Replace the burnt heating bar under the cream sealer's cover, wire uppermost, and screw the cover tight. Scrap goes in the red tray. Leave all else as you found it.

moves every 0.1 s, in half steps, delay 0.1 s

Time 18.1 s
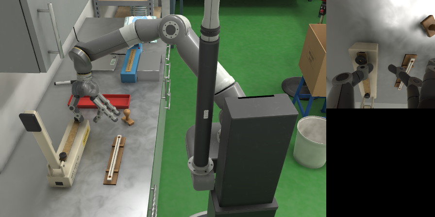C539 R417742536498597474600500493039t500469676i530623659m500531678r470623659e509642536

R479500555
R455500528
R447500497
R454500474
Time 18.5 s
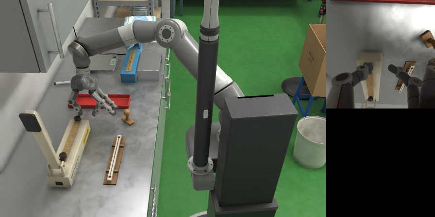C539 R411742545498596474600500493039t500468676i530623659m500531678r470623659e506647539

R468500460
R491502449
R515502447t500499500e515476494
R541502460t500501500
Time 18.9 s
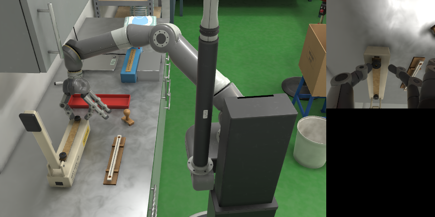C539 R406742537498597474600500493042t500465676i530622659m500531678r470623659e501650535

R554502484
R551500517t500503500
R534500544t500504500
R510500557
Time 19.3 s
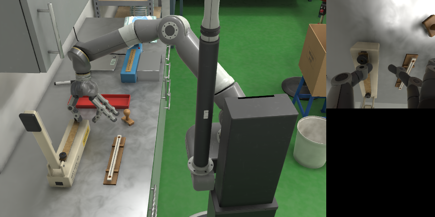C539 R416742535498597474600501494040t500467676i530622659m500531678r470623659e508643536

R486502556
R464502529t500499500
R452500501
R457500478
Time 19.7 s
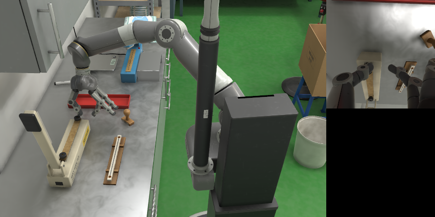C539 R411742545498597474600500493037t500470676i530622659m500531678r470623659e506647539

R468500458t500497500
R493500447t500496500
R517502445t500498500e515476494
R541502462t500501500
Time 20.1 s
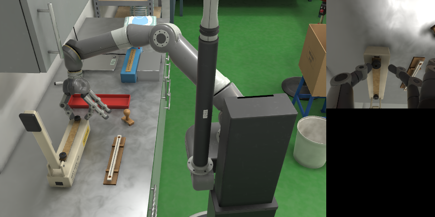C539 R406742539498597474600500493042t500465676i530622659m500531678r470623659e501650535

R554500484
R549500518t500504500
R536500543
R510502559t500503500
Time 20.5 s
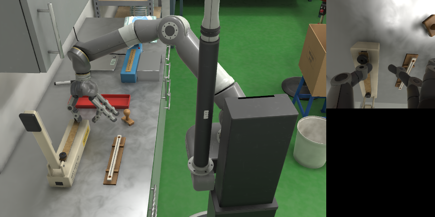C539 R416742535498597474600501494040t500467676i530622659m500531678r470623659e508643536

R486502556
R464502529
R452500501t500498500
R457500478
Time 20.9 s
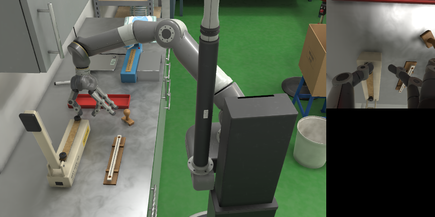C539 R413742545498596474600500494038t500469676i530622659m500531678r470623659e506648539

R470500458t500496501
R493500447t500496501
R517502445e515474492
R541502462e533464502
